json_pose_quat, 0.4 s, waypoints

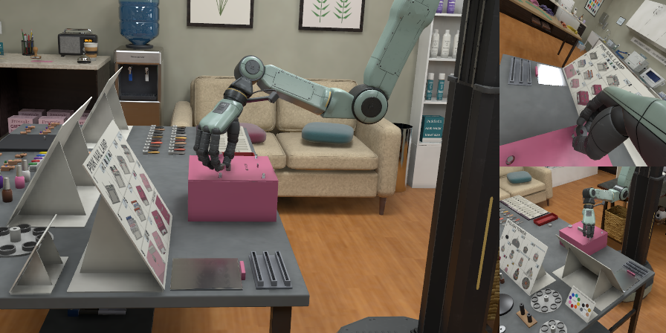R 624 106 158, 0 0 -100, 71 70 0, 21, tips 19 35 149, 27 75 150, 5 75 150, -16 70 145. Base. Camera 698 1608 577, -10 -96 -27, -100 9 4
{"arm": {"position": [0.624, 0.106, 0.158], "rotation": [0.001, 0.387, 0.922, 0.001], "gripper": 0.021, "thumb": [0.019, 0.035, 0.149], "index": [0.027, 0.075, 0.150], "middle": [0.005, 0.075, 0.150], "ring": [-0.016, 0.070, 0.145]}, "base": [0.000, 0.000, 0.000]}

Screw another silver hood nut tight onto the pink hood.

{"arm": {"position": [0.622, 0.107, 0.152], "rotation": [0.009, 0.387, 0.922, 0.005], "gripper": 0.005, "thumb": [0.019, 0.045, 0.146], "index": [0.027, 0.071, 0.149], "middle": [0.006, 0.069, 0.147], "ring": [-0.016, 0.069, 0.145]}}
